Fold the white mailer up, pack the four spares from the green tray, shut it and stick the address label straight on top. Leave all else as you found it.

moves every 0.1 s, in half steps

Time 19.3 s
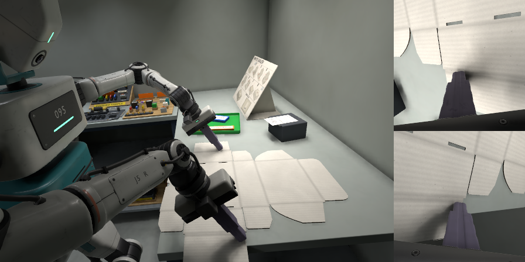C524 R522611345550586501586450502000e451537280 L519611451551586501414551498000e437538506

R502500500500500502515 L502498500
R502476500 L504478500498500502500
R500448504500500500534 L506456494494500506521
R475444531504498498500 L507462464480502518500
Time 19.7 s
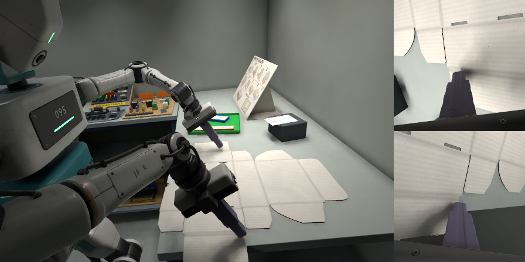C524 R522606345550587501587450502005e451535280 L519607451549587500413549497000e437536506

R447460561506498496540 L506482428463504529540
R432476580506498496524e515486522 L504496408455506535540
R424484590508498496522e523484537 L500500404451508535540
R420488592508498496500 L500500404451508535500
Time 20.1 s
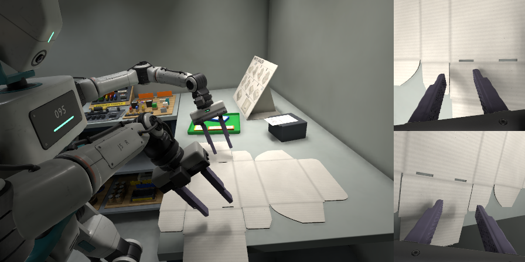C524 R507599361553585507585447501068e454532284 L520605433525592470403523490061e444538500

R418490592508498496516 L500500410453506535509
R420490592508498496500 L500514432465504525500
R420488592510496498516 L499528460480502516500
R420488592510496498500 L500532482490500506500
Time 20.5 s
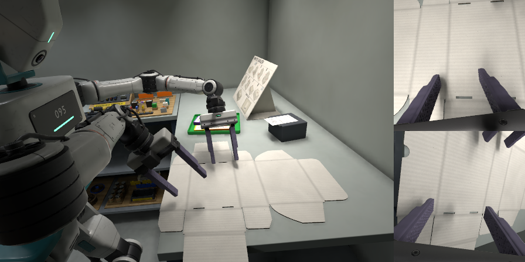C524 R489597381555582513583445499100e461531298 L520608418506584446400501490070e451547491

R422494592508498496510e528492599 L500532494e500512494
R436518593506498496500 L500520498
R454546587506498498500 L500508500500500500500
R484570572
